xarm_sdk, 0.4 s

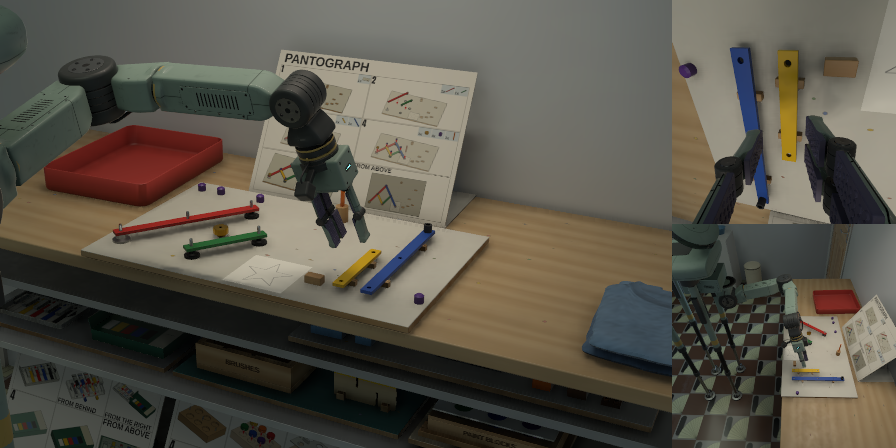R 653 -417 97, 25 -24 -94, 10 97 -23, 37. Base. Camera -768 -976 753, 85 35 -39, 38 -92 0
arm.set_servo_cartesian([653.5, -416.8, 96.5, -166.4, 15.3, 177.9])
arm.set_gripper_position(261)
base.move(0.0, 0.0, 0.0)

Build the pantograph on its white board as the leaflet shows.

arm.set_servo_cartesian([663.3, -426.3, 78.8, -177.1, 3.0, 176.1])
